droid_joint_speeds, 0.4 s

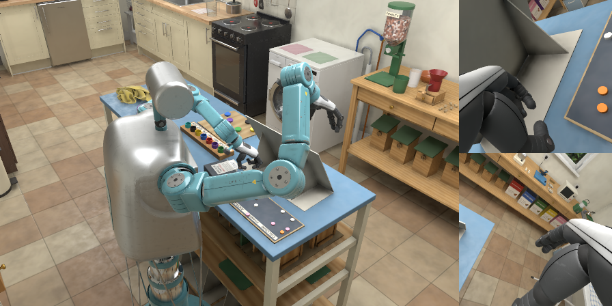R joints 114 38 -55 90 75 -113 44, 489 -231 487, 0 0 -100, 100 0 0, 96, tips 15 -12 123, 21 106 124, 4 106 125. L joints 85 52 -98 129 40 -69 75, 432 157 97, 0 0 -100, -97 23 1, 12, tips 18 -28 106, 18 -66 107, 6 -44 74. Torso joints 369. Base. Camera -134 -1122 1090, 29 79 -55, 94 -35 0

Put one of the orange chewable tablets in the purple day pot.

[0.00, 0.00, 0.00, 0.00, 0.00, 0.00, 0.00, 0.00, 0.000, 0.000, 0.000, 0.000, 0.000, 0.000, 0.000, 0.000, 0.000, -0.28, -0.76, -0.09, -0.40, -0.35, -0.29, 0.48, 0.87, 0.000, 0.000, 0.000, 0.000, 0.000, 0.000, 0.000, 0.000, 0.000, 0.001, 0.000, 0.000, 0.000]
